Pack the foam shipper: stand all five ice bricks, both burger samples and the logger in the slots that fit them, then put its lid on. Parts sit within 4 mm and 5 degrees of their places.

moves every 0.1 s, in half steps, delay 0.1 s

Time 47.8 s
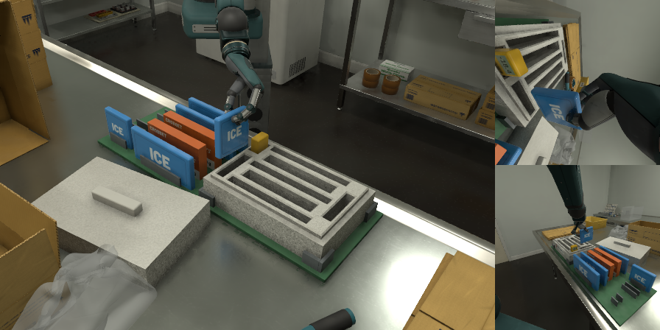C536 R493634474460566437577487437012t515532624i521559626m504559625e479547594

R500538515484500497500
R499528509
R499520504
R500514500
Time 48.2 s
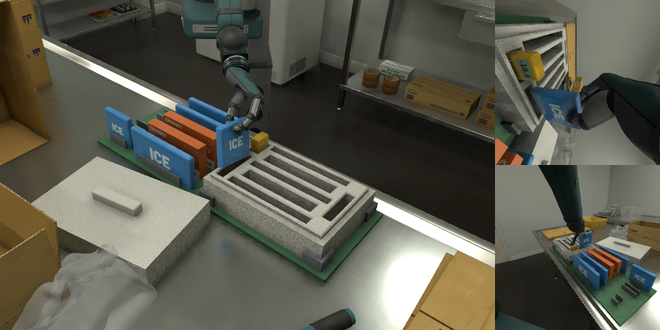C536 R493639475460563433577483438012t515532624i521559626m504559625e479550592

R501512502
R499506504
R498502507
R501504508
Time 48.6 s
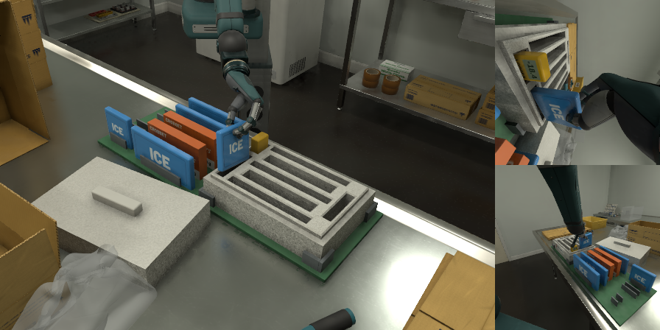C536 R493641476460563433577483438012t515532624i521559626m504559625e479550591

R504508507
R506506504
R503502503
hold
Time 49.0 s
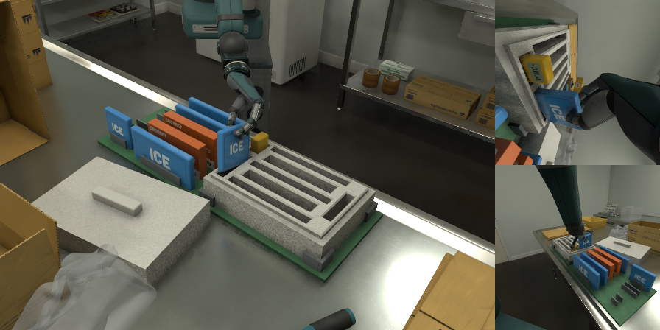C536 R493642476461563433577483439012t515532624i521559626m504559625e479551591

hold
R500508494509500501500
R502516487518500503500
R505524482522500503500
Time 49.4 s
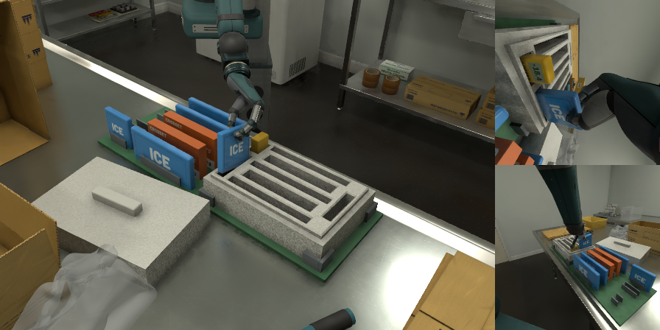C536 R493644475460566437577487438012t515532624i521559626m504559625e479552590

R505530482523500505500
R505532482522500503500
R503534484520500502500t503521493
R503530489513500502500
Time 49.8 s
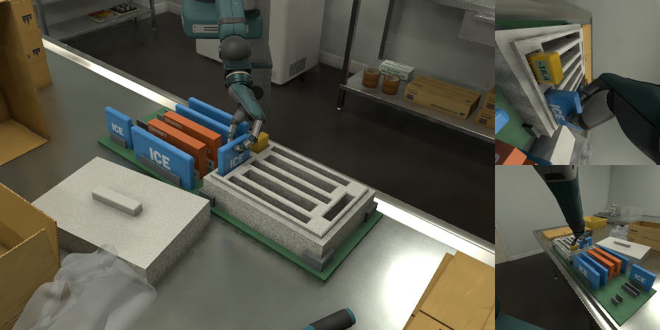C536 R494652471458575449577500437012t515531624i521559626m504559625e480559587

R501522496
R500510500
hold
R501498502
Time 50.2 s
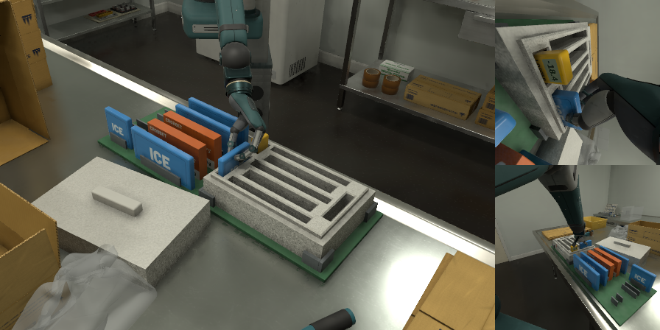C536 R494654471458575450577501437013t516531624i521559626m504559625e480562585

hold
Rt502516495i499488496m500495498
Rt500506499i500496499m500498500
R500500500t500499500i500501500m500501500
Rt500497500i500503500m500503500
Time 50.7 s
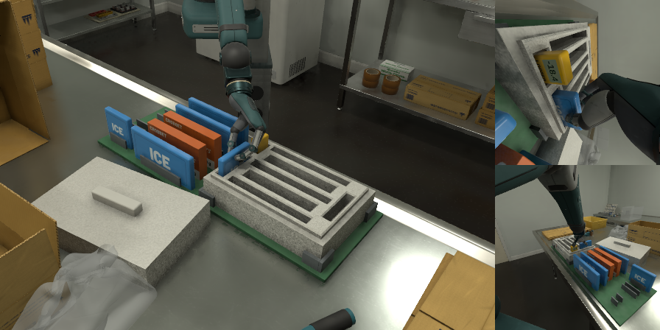C536 R494654471458575450577501437015t515530625i522559626m504560626e480562585

Rt500496499i500505499m500505499
Rt500495500i500508500m500507500
Rt500497500i500506500m500505500
Rt500500501i500503500
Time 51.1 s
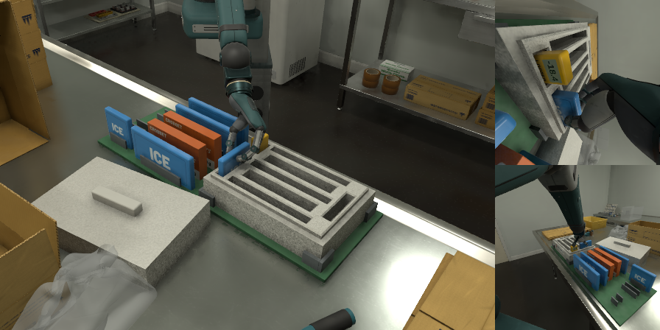C536 R494655471458575450577501437026t515525624i522567626m504566625e480562585

R501496502t500501500
R500480500
R501462497
R510452478503502497500t500501500
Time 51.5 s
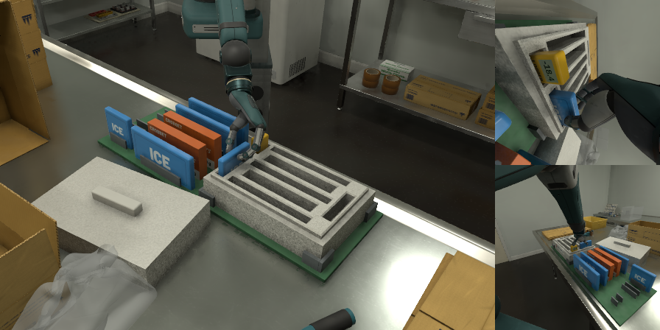C536 R494651471458575450577501437026t515526624i522567625m504567625e480560586

R519452454506506492500
R526470437510508491500
R528488436510508491500
R519498460506504494500
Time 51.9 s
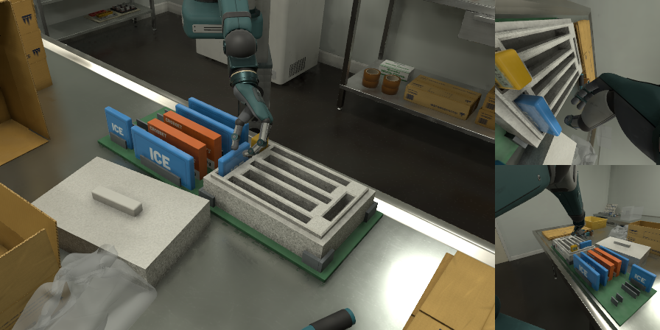C536 R499644460460581456575501433025t515527625i522567625m504567625e482571582

hold
hold
hold
hold
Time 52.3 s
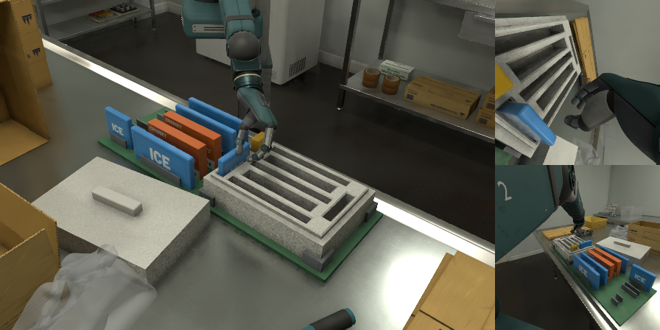C536 R500644458461581457574500433025t515527625i522567625m504567625e482575581

hold
B498500498
B491500491
B481500480
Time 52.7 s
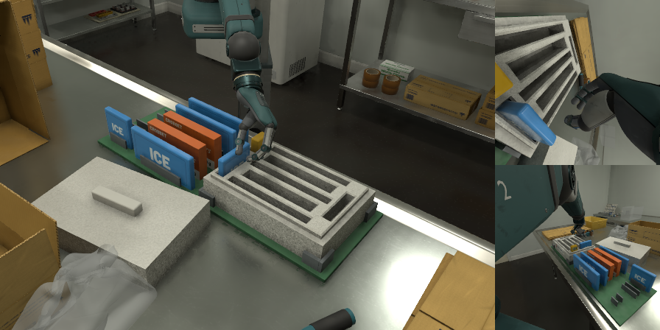C536 R499644458460581457573500432025t515527625i522567625m504567625e482575581

R500500500 B470501469
B461501460
R498500501 B452502452
R500500500500500500500 B445503444
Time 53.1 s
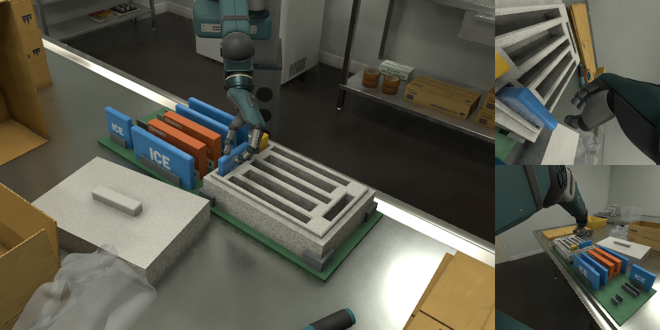C536 R491644457456581462565500424025t515527625i522567625m504567625e488575582

B439503436
R500500500 B434504431
B430505426
R498500501 B428505423
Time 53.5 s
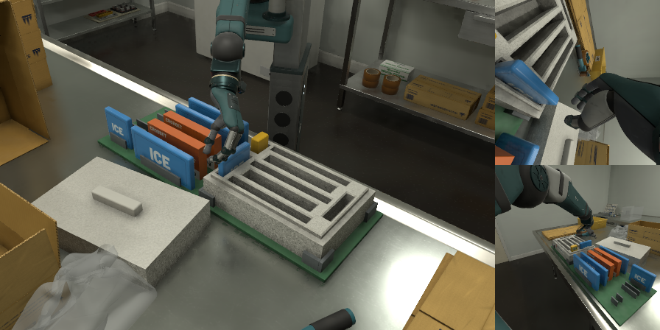C536 R476644458449581472549500413025t515527625i522567625m504567625e499575581

B428505426
B429505427
B432505428
B436504433
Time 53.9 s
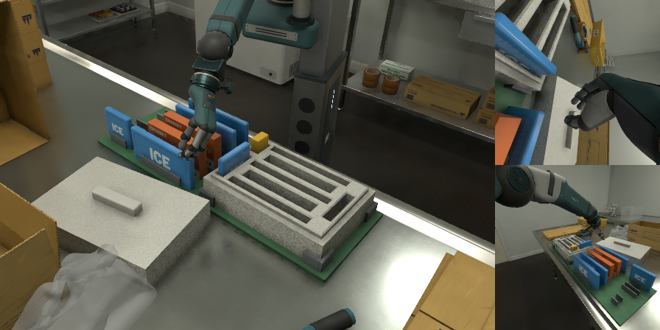C536 R462644462444581483529500404025t515527625i522567625m504567625e510575577

B442503440
B449503447
B457502454
R498500501 B466502465
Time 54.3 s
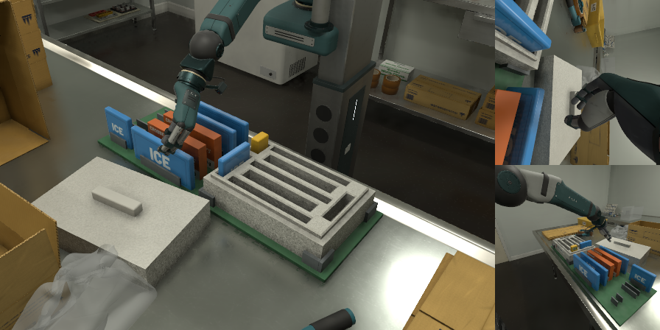C536 R452644467442581492513500401025t515527625i522567625m504567625e517575573

B477501476
R500500500 B487501487
R500498500 B494501493
B492501488
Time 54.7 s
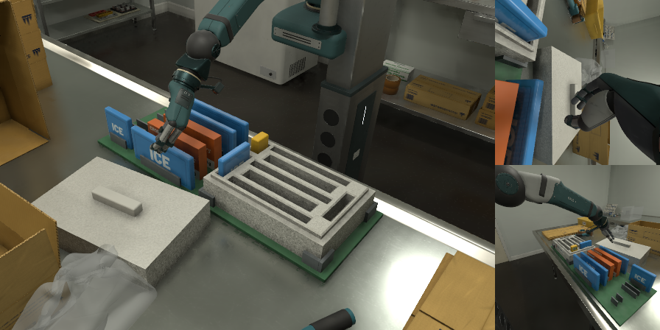C536 R450645468442581495509500400025t515527625i522567625m504567625e520575571

B483501477
R501500502 B471502466
B461502459
B452502451
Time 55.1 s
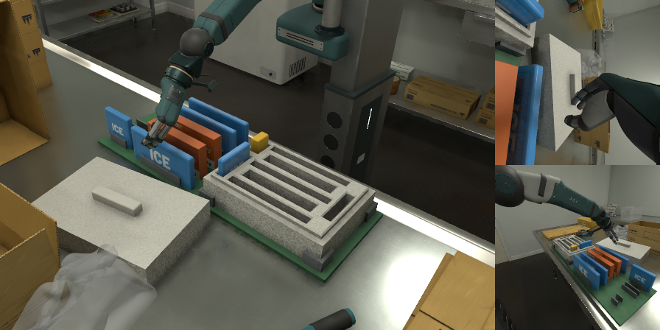C536 R442644474442581501498500400025t515527625i522567625m504567625e522575569

R500500500 B445503443
R499500503 B438504432
R499500503 B434505427
B430505423
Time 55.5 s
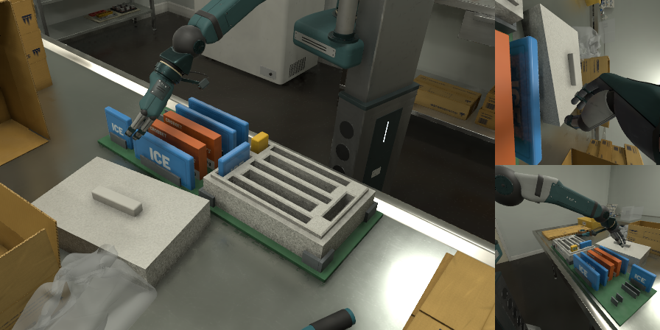C536 R432644485443581512480500402025t515527625i522567625m504567625e529575563

B428505422
B428505421
B430505422
B434505425
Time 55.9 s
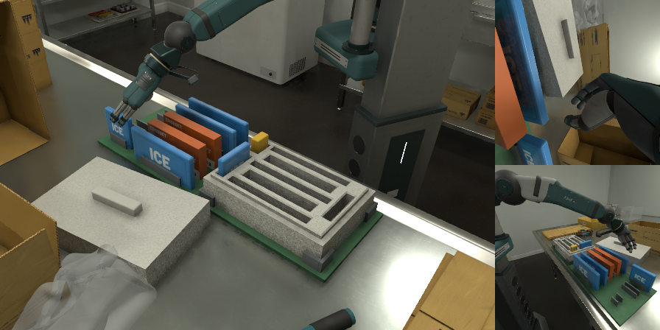C536 R422644499447581524458500409025t515527625i522567625m504567625e534575554

B439504432
B444504439
B451503447
B460502457
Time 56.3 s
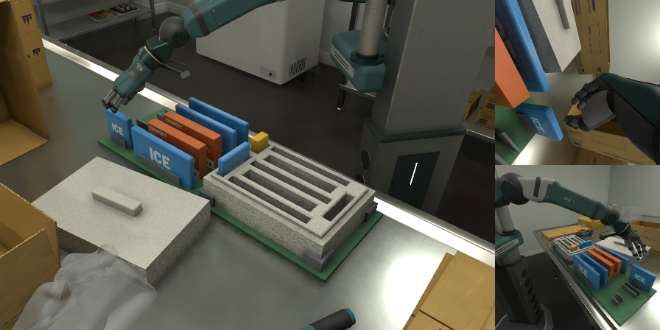C536 R417644514453581534442500419025t515527625i522567625m504567625e537575546

R500500500 B470501469
B480501480
B491501491
R500498500
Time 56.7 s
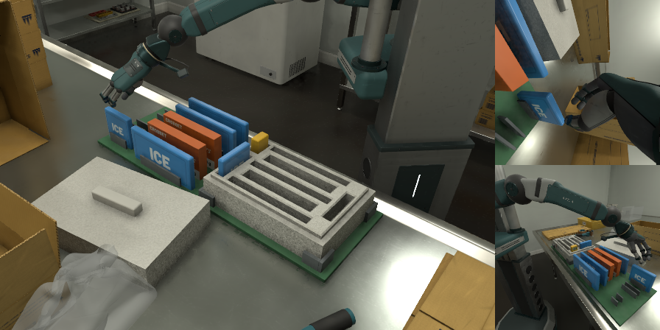C536 R416645517455581537437500422025t515527625i522567625m504567625e538575542

R500498500
hold
hold
hold
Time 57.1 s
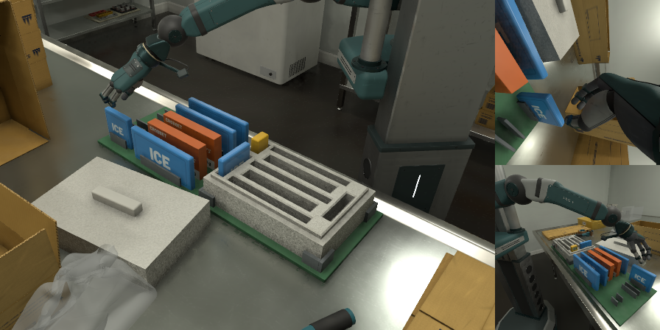C536 R416644517455581537437500422025t515527625i522567625m504567625e538575542

hold
hold
hold
hold
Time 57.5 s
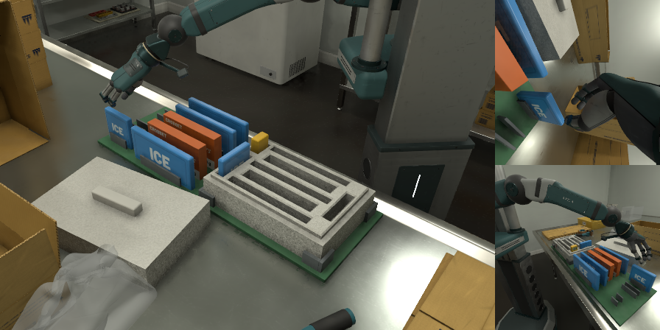C536 R416644518455581537437500423025t515527625i522567625m504567625e538575542

R495516504t500496500i500504500m500504500
R490532507
R490542507500502500500
R493538504
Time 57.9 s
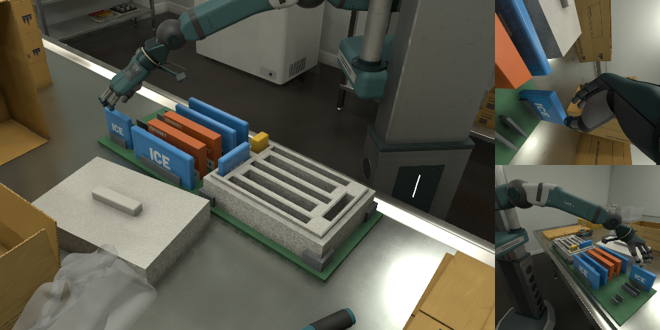C536 R414650519456581537436500423032t515524625i522571625m504571625e536581542

R498538501
R500540500
R500536500
R502528499
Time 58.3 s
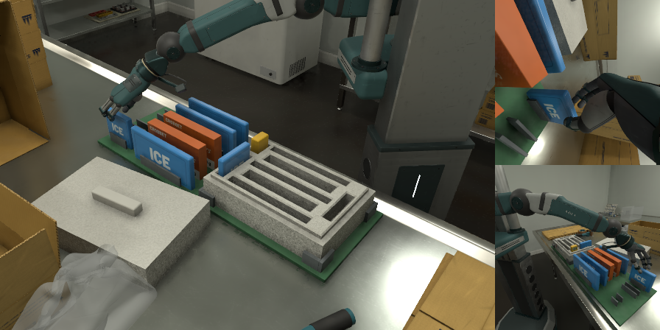C536 R414658519456581537436500423033t515523625i522571625m504571625e536587542

R502512499
hold
R500500500
hold
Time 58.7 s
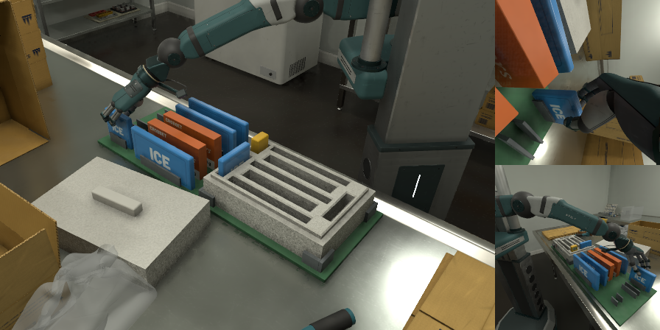C536 R414660519455581537436500423033t515523625i522571625m504571625e535588542

hold
Rt500507500i499495500m500495500
hold
Ri500495500m500495500
Rt500505500i500495500m500495500
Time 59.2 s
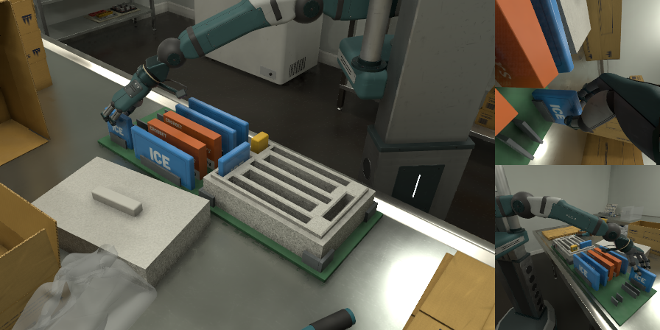C536 R414660519455581537436500423023t515529625i521567625m504567625e535588542

Rt500504500i500495500m500495500
Rt500505500i500495500m500495500
Rt499500500i500495500m500495500
Rt500505498i500497499m500499499
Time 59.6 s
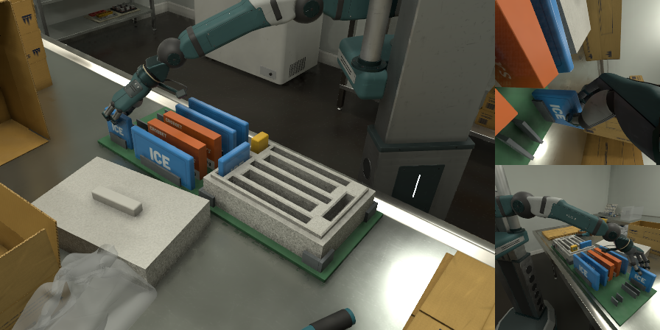C536 R414659519455581537436500423015t515532625i521562626m504562626e535588542

Rt501514495i500493497m500497498
Rt502523491i499489495m500495497
R500496500t502523492i499487495m501493497
R500476500t502521492
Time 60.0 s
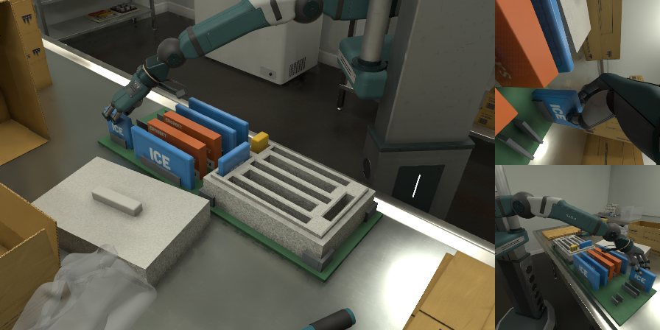C536 R414660519455581537436500423013t515534624i521561625m504562625e535588542

R502452499
R504422501m500493497
R511400501
R516388503
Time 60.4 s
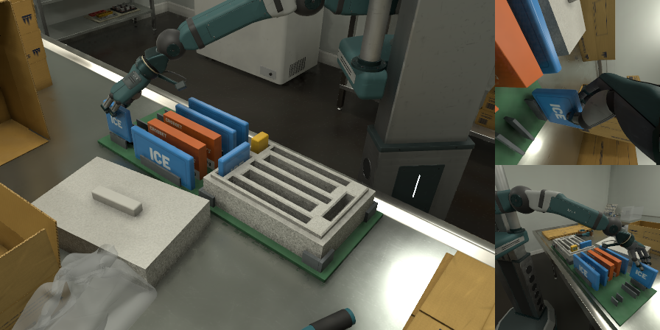C536 R414648519455581537436500423013t516534624i521561625m504562625e537577543

R526390502
R554414493500498500500
R582442482500494500500
R592470479501494497500
